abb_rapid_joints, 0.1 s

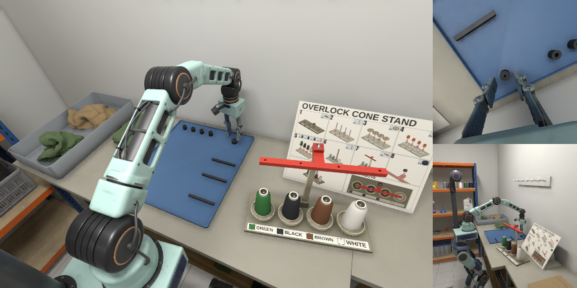R joints 4 59 -7 60 7 61 12, 672 -85 59, 0 0 -100, 38 92 -1, 42. Torso joints 352. Base. Camera -94 -318 757, 67 29 -68, 29 -95 -11
MoveAbsJ [3.9,59.4,-7.2,60.2,6.8,60.9,11.8], vmax, fine, tool0;
g_MoveTo 41.6;
Set_torso [351.9];
Set_base [0.0,0.0,0.0];

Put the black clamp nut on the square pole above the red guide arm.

MoveAbsJ [3.9,60.0,-7.1,60.3,6.8,60.2,11.7], vmax, fine, tool0;
Set_base [0.1,0.0,0.0];
